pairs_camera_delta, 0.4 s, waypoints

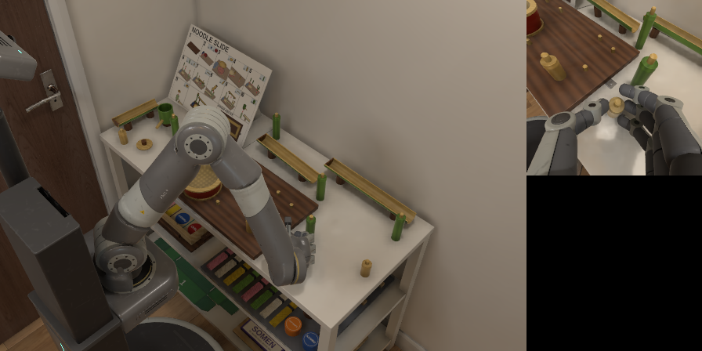R 83 202 1640, 9 -6 99, 100 1 -9, 22, tips 0 -20 174, 30 16 176, 0 26 178, -30 17 176. Base. Camera 1371, 0 -70 -71

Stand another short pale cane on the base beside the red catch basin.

position x=+0 y=-23 z=-23 rotation rx=-0.1 ry=-0.1 rz=+0.0 grip=-15 thumb thumb_x=+0 thumb_y=+4 thumb_z=-1 index index_x=+0 index_y=-1 index_z=+0 middle middle_x=+0 middle_y=-11 middle_z=-3 ring ring_x=+0 ring_y=-1 ring_z=+0 | base forward=+0 left=+0 turn_left=+0.0
